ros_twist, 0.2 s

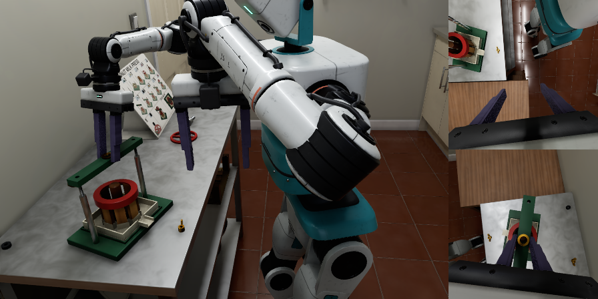R 553 14 218, 14 22 -97, 83 -55 0, 34. L 296 266 303, 0 0 -100, -98 18 0, 94. Base. Camera 343 866 641, -9 -88 -46, -99 14 -7

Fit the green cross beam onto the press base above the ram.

right_twist: {linear: {x: 0.003, y: 0.000, z: -0.023}, angular: {x: 0.00, y: 0.00, z: 0.00}}
right_gripper: {position: 0.023}
left_twist: {linear: {x: 0.000, y: 0.000, z: 0.000}, angular: {x: 0.00, y: 0.00, z: 0.00}}
left_gripper: {position: 0.094}
cmd_vel: {linear: {x: 0.000, y: 0.000}, angular: {z: 0.00}}
